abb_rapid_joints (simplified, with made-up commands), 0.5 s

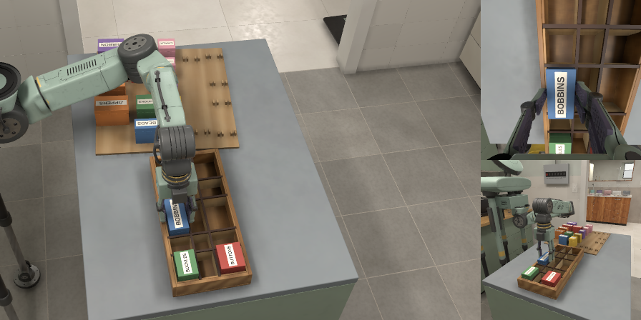R joints -13 104 76 100 -106 -101 -1, 601 -310 950, 0 0 -100, 100 0 0, 51. Torso joints 606. Base. Camera 462 -1129 2136, 21 61 -76, 97 -23 8
MoveAbsJ [-12.7,103.8,76.1,100.3,-106.3,-100.7,-1.0], v10, fine, tool0;
g_MoveTo 50.5;
Set_torso [606.4];
Set_base [0.0,0.0,0.0];

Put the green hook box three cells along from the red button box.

MoveAbsJ [-19.3,107.3,71.4,102.6,-111.5,-103.3,-8.5], v150, fine, tool0;
g_MoveTo 70.0;
Set_base [0.0,0.1,0.0];
